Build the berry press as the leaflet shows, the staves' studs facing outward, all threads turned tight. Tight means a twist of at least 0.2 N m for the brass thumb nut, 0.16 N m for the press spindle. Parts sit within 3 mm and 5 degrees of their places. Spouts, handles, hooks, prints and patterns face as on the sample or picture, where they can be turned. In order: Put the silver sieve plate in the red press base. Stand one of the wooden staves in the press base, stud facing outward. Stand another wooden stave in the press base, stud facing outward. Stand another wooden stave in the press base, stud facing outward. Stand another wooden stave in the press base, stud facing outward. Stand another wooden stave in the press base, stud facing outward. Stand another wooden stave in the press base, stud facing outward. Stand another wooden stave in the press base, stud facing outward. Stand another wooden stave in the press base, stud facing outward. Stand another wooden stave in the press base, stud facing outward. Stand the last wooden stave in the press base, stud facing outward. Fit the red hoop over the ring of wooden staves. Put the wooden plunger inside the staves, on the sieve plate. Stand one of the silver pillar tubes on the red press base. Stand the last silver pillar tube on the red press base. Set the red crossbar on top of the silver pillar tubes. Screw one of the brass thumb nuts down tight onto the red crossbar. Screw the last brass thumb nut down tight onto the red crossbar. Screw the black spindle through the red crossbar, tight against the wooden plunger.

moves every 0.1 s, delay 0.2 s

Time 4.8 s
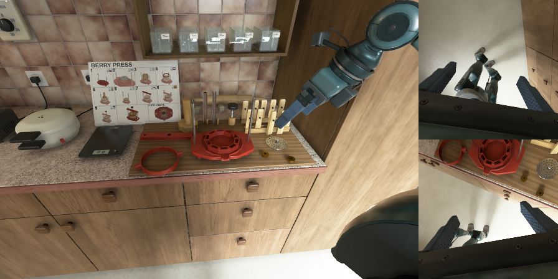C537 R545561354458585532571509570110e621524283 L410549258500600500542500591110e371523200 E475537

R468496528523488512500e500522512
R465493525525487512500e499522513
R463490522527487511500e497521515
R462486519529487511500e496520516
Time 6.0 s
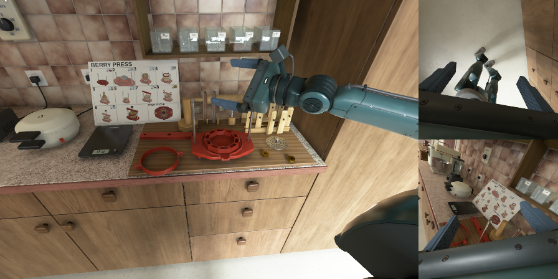C537 R505546373415502553541439568110e614548301 L410548258500600500542500591110e371523201 E475537

R480497484520490501500e492511509
R479498479520488500500e493513508
R479501472522486498500e492512508
R479498465528484496500e492509508
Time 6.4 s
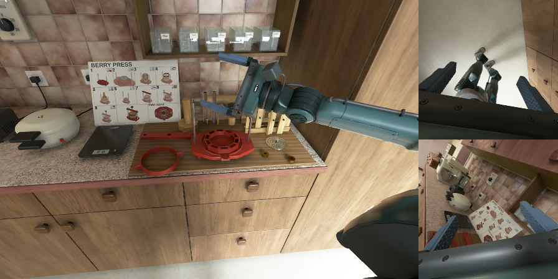C537 R497544367409487538533422553110e611552305 L410548258500600500542500591110e371523200 E475537

R480491454540481495500e493505508
R483484443553479494500e494497508
R489484438560478495500e495490508
R497490441560478496500e496487507
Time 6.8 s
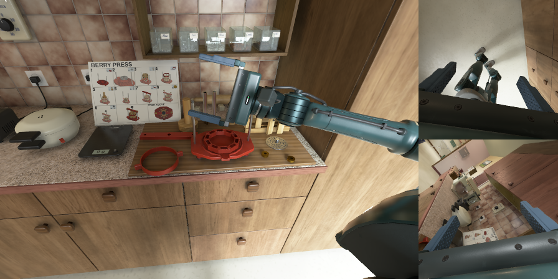C537 R489540348402481503519402508110e609554308 L410548258500600500542500591110e371523200 E475537

R503500447558479497500e496487506
R508509453556479497500e498486504
R513516460553478497500e499486503
R518522468550477496500e499486503
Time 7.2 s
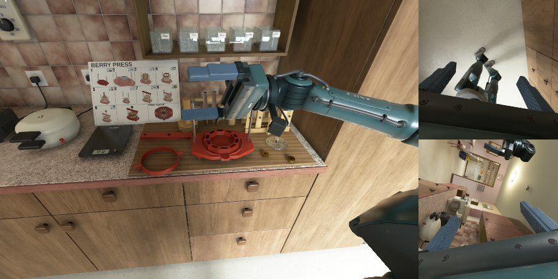C537 R489539325407502463524426437110e607548311 L410548258500600500542500591110e371523200 E475537

R521525477547477495500e499488503
R524527486545477494500e499487502 Le500500499
R527527493541477493500e498488501
R530525500538477491500e499488500
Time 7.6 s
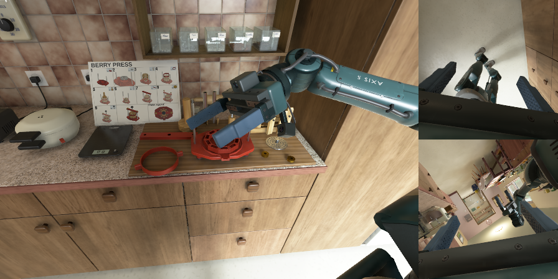C537 R498550315424539449547480414110e607543311 L410548258500600500542500591110e371523200 E475537

R531522505534478490500e499488500
R532519510531479490500e499488499
R532516513528481489500e500489498
R532512516526482488500e501491498
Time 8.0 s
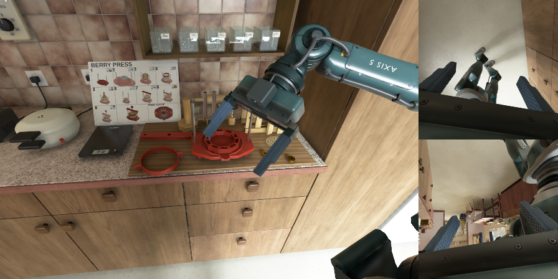C537 R511559317447573457573512432110e607538311 L410548258500600500542500591110e371523200 E475537

R531508517523484488500e500490498
R530504517520485488500e501493498
R529501516517487488500e500493498
R527499515515489488500e500493498
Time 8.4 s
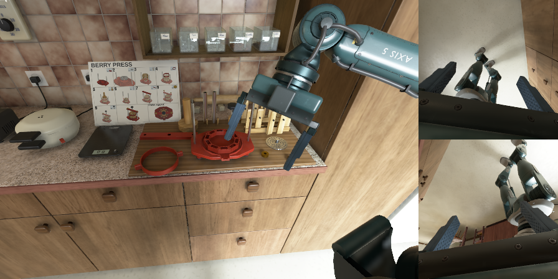C537 R525563324470592475589518458110e608534309 L410548258500600500542500591110e371523200 E475537

R525498514513490489500e501493497
R522497512511492490500
R519496511509493491500
R516496509507494492500
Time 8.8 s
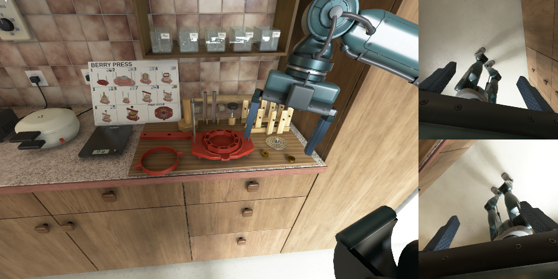C537 R535562330488599490596509474110e609532308 L410548258500600500542500591110e371523200 E475537

R513496507505496493500
R511497505504497495500e500495498
R508497504503498497500
R504498502502499498500
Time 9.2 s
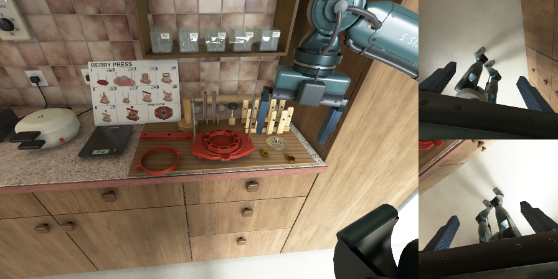C537 R541560333498600498598502482110e609531308 L410548258500600500542500591110e371523200 E475537

hold
hold
hold
hold
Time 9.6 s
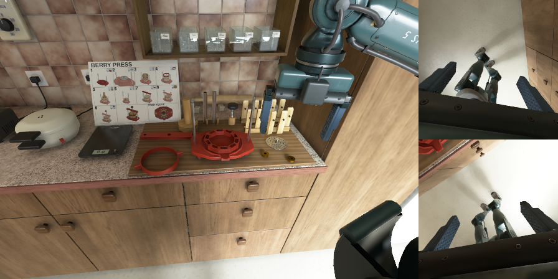C537 R542559334500600500598500483110e609530308 L410548258500600500542500591110e371523200 E475537

B503500499
B511500496
L499500501 B522499492
B535499488
B546499485
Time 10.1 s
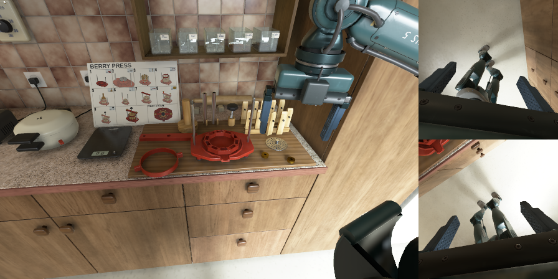C537 R542559334500600500598500483110e609530308 L410548258500600501542500591110e371523201 E475537

R500501502 B554499482
B561498480
B565497478
B568497477
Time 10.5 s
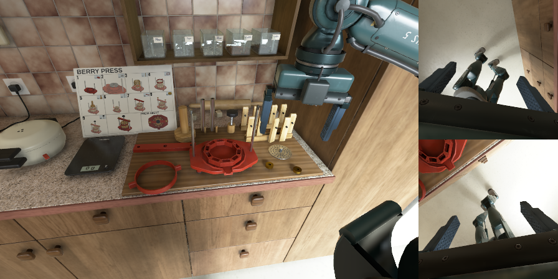C537 R542559334500600500598500483110e609530308 L409548258500600500542500591110e371523201 E475537

B567497477
B564498478
R500500499 B559498480
B553498482
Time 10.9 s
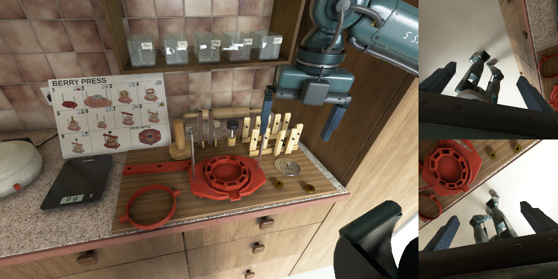C537 R542560334500600500598500483110e609530307 L409548258500600500542500591110e371523200 E475537

B545499485
B534499488
B522499492
B510500496
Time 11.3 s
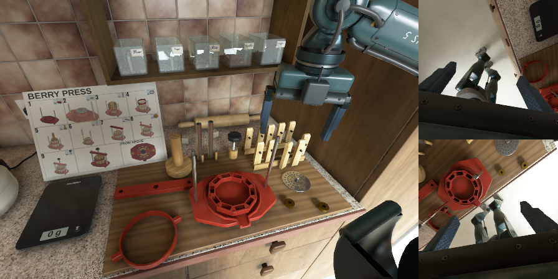C537 R542560334500600500598500483110e609530307 L410548258500600500542500591110e371523200 E475537

hold
hold
hold
hold
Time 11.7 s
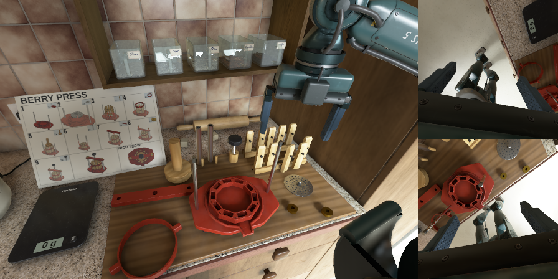C537 R542559334500600500598500483110e609530308 L409548258500600500542500591110e371523201 E475537

hold
hold
hold
E495503
E478514
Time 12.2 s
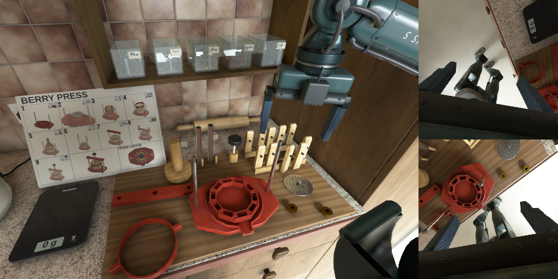C537 R542560334500600500598500483110e609530308 L409548258500600500542500591110e371523200 E475537

E458527
E447534
E457527
hold
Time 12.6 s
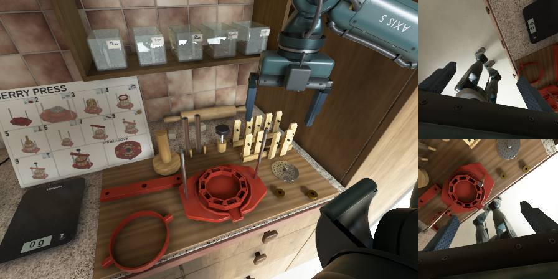C542 R529558339500600500600500496110e598529322 L407547246500600500530500595110e376521185 E467541

hold
hold
hold
hold
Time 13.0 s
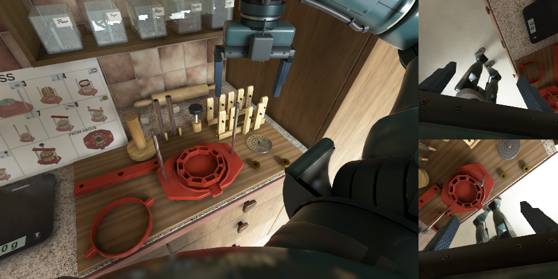C545 R519557342500600500600500504110e590528331 L406546239500600500522500598110e381520174 E462545

hold
R507503509502499500460
R516506519504498500460
R524510528506497501460
R529512534507496501460
R530517536508496501460
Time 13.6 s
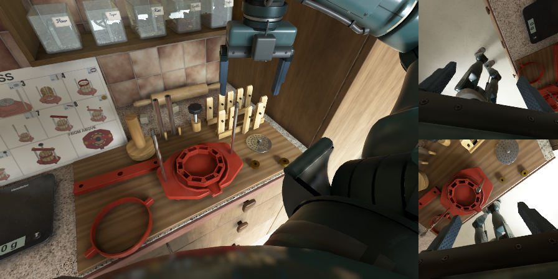C545 R523559347500600504600500507092e594532328 L406546239500600500522500598110e381520174 E462545

R528523534508496500461
R521534526506497500500
R515542519504498500500
R511547514504499500500
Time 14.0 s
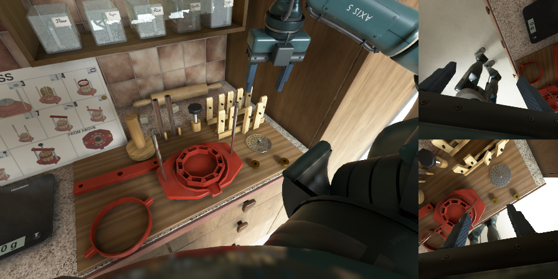C545 R535567361498599514599500512056e601539321 L406546239500600500522500598110e381520174 E462545

R510548512504499500500
R509548511503499501500
R509548511502499501500e506507490
R509546511502499500500e504506494
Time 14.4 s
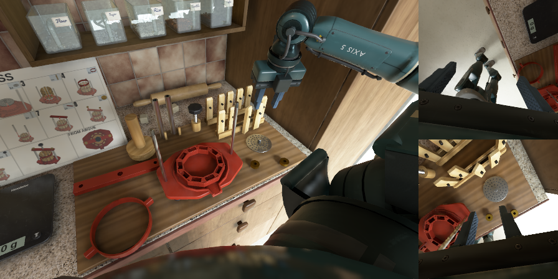C545 R540587367497598518599500515040e605543316 L406546239500600500522500598110e381520174 E462545

R508542510503499500500e502505496
R506534507
R503524504
R501513501
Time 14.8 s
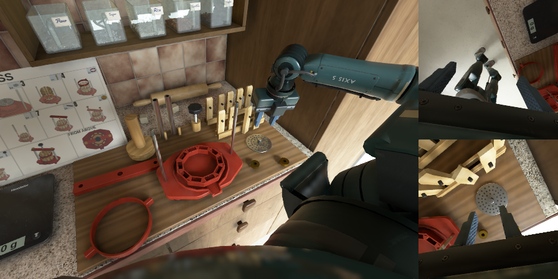C545 R543606371497598521599500516040e606545314 L406546239500600500522500598110e381520174 E462545

hold
R500500500
hold
R500501500
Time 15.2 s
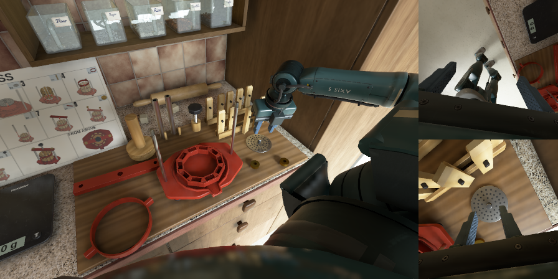C545 R544610372496598521599500516040e606545315 L406546239500600500522500598110e381520174 E462545

R499509502
R499518503500499501500
R499522502
R500521501500500500500
R500519501
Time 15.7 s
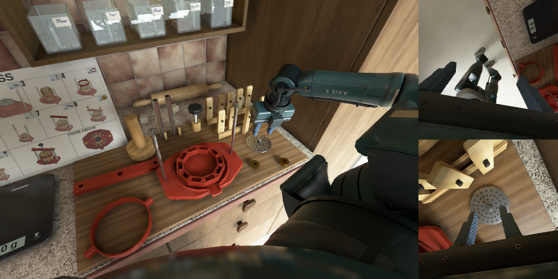C545 R544615373495598521599501517040e605544316 L406546239500600500522500598110e381520174 E462545

R500516501
R500509500
hold
R500500500
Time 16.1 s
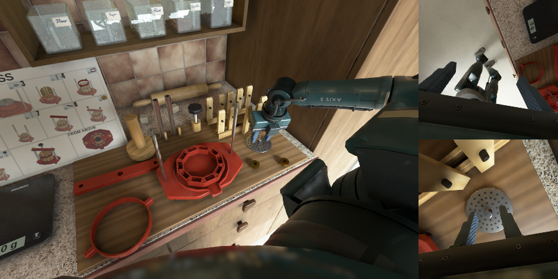C545 R544623373496598521599501517040e603544318 L406546239500600500522500598110e381520174 E462545

R500500500500500500460
hold
hold
hold
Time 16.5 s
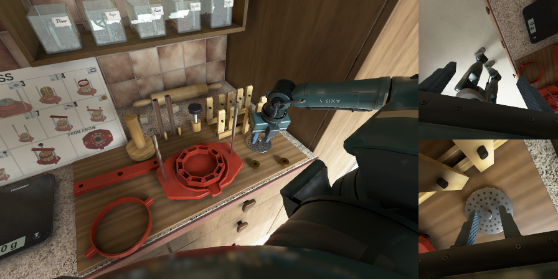C545 R544623373496598521599501517029e603544318 L406546239500600500522500598110e381520174 E462545

hold
hold
hold
hold
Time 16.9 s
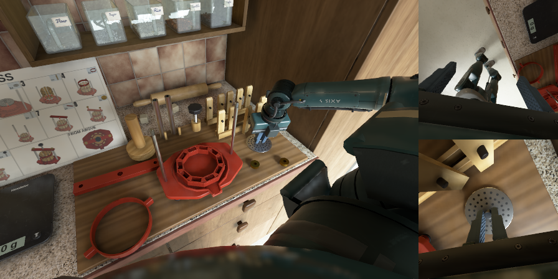C545 R544623373496598521599501517012e603544318 L406546239500600500522500598110e381520174 E462545

R500488500
R500474500
R500461500
R500454499
R500449499
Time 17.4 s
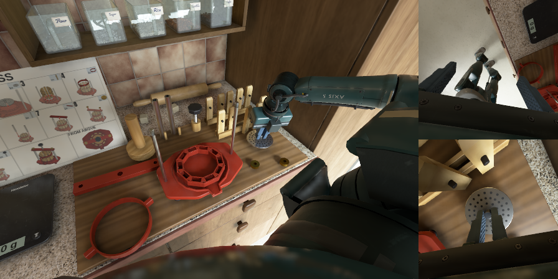C545 R544614373496598521599501517012e605544316 L406546239500600500522500598110e381520174 E462545

R498447500
R493448502
R484453503
R469468505500501500500
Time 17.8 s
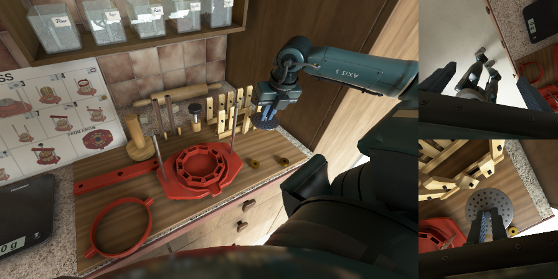C545 R542592373496598521599501517012e605544315 L406546239500600500522500598110e381520174 E462545

R455484505
R447493502500502500500
R446496497
R449496488500502501500e467483525
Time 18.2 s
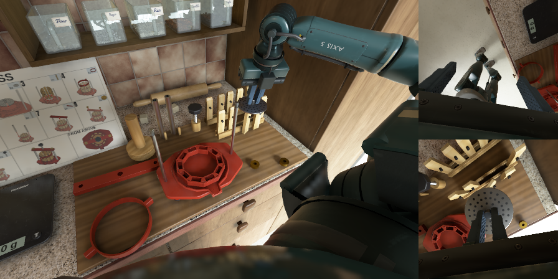C545 R526583374497598521599500515012e595537327 L406546239500600500522500598110e381520174 E462545

R452496480500502501500e467482521
R457496471500502500500
R464498463499502500500
R472499456
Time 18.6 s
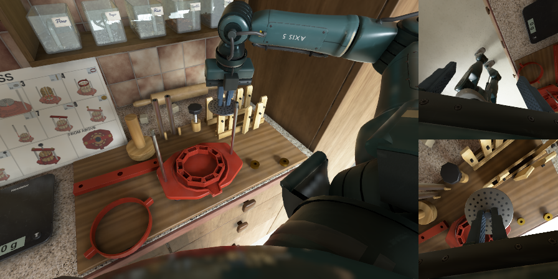C545 R505582367497598522599500512012e581530337 L406546239500600500522500598110e381520174 E462545

R479503453499502500500
R485516457
R490530464500501500500
R495541474500501500500
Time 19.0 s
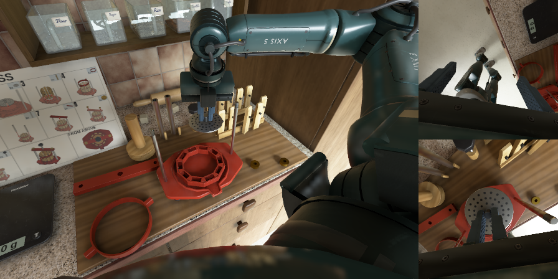C545 R496584348498598521600500509012e573528341 L406546239500600500522500598110e381520174 E462545

R497543482e491511506
R499536489e492509504
R499526495e496507503
R500514498
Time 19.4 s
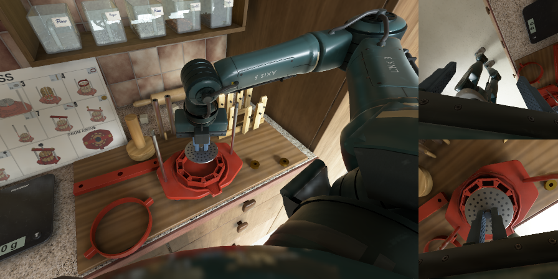C545 R494601340498598521600501509012e568533343 L406546239500600500522500598110e381520174 E462545

hold
hold
hold
hold
R498499501
